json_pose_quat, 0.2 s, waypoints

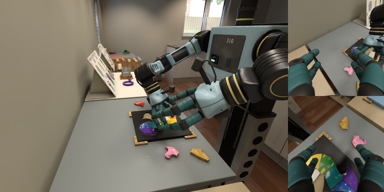R 378 98 82, -40 41 -82, 71 70 0, 96, tips 19 -56 131, 19 56 131, -19 57 131, -19 -56 131. L 447 279 229, 62 -53 -57, -65 -76 0, 81, tips 19 49 131, 19 -49 131, -19 -49 131, -19 48 131. Base. Camera 579 593 422, -17 -90 -41, -98 18 1
{"right": {"position": [0.378, 0.098, 0.082], "rotation": [0.278, -0.370, -0.879, -0.115], "gripper": 0.096, "thumb": [0.019, -0.056, 0.131], "index": [0.019, 0.056, 0.131], "middle": [-0.019, 0.057, 0.131], "ring": [-0.019, -0.056, 0.131]}, "left": {"position": [0.447, 0.279, 0.229], "rotation": [0.160, 0.833, -0.305, 0.433], "gripper": 0.081, "thumb": [0.019, 0.049, 0.131], "index": [0.019, -0.049, 0.131], "middle": [-0.019, -0.049, 0.131], "ring": [-0.019, 0.048, 0.131]}, "base": [0.000, 0.000, 0.000]}

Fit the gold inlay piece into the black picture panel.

{"right": {"position": [0.366, 0.127, 0.081], "rotation": [0.255, -0.495, -0.815, -0.157], "gripper": 0.097, "index": [0.019, 0.057, 0.131]}, "left": {"position": [0.447, 0.297, 0.230], "rotation": [0.160, 0.833, -0.304, 0.433], "thumb": [0.019, 0.048, 0.131], "index": [0.019, -0.048, 0.131]}}
